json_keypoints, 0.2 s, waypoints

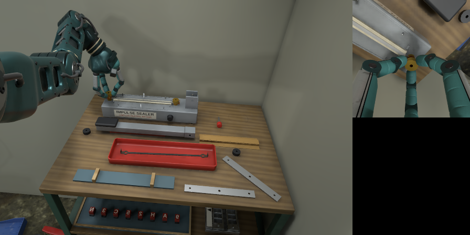R 643 16 90, 0 0 -100, -4 100 0, 18, tips 0 -17 153, 15 9 152, -15 9 153. Base. Camera -88 -205 574, 78 -3 -63, 0 -100 4
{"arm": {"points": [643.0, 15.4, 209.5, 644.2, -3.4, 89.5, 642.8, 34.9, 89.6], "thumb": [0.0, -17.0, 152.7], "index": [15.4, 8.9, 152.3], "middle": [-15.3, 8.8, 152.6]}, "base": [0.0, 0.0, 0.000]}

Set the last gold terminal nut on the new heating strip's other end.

{"arm": {"points": [643.0, 15.5, 202.4, 644.0, 4.2, 82.4, 643.1, 27.3, 82.4], "thumb": [0.0, -12.6, 150.4], "index": [11.3, 5.8, 150.9], "middle": [-11.1, 5.7, 150.6]}, "base": [-0.1, 0.0, 0.000]}
